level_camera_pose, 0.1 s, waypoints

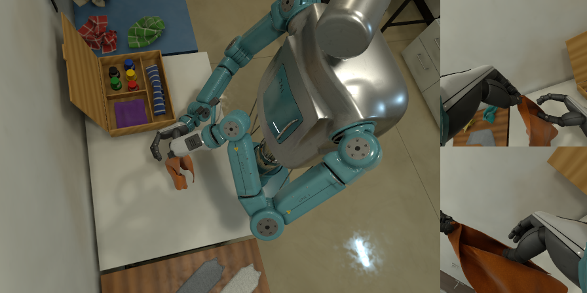R -58 991 347, -2 -10 -99, -100 0 2, 26, tips 15 26 124, 21 67 125, 4 67 125. L -23 867 322, -27 96 12, 86 18 48, 0, tips 15 -40 125, 19 -52 126, 5 -45 125. Base. Camera 1275, 11 92 36, 99 -12 0
R485748337498490401400500502026t500500500i500500500m500500500 L494717331473596512586518548000t500500500i500500500m500500500 B500500500

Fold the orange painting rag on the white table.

R486748337498489401400500502026i500501500 Lt503479492i501515494m500505497
